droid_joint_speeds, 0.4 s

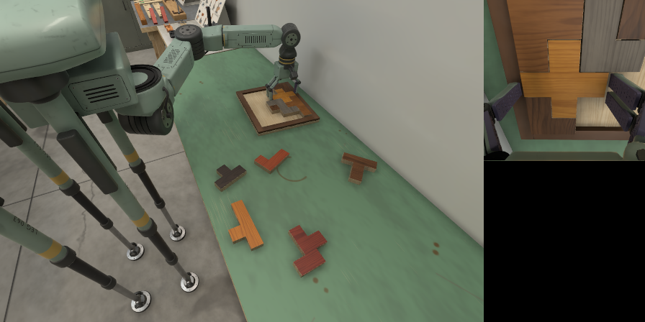R joints -61 97 92 83 83 89 74, 778 194 29, 0 0 -100, -100 10 0, 114. Torso joints 561. Base. Camera 270 -562 598, 24 62 -75, 92 -39 -2

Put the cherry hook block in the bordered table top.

[-0.08, 0.16, -0.16, 0.24, -0.08, 0.06, -0.02, 0.38, 0.000, 0.000, 0.000, 0.000]
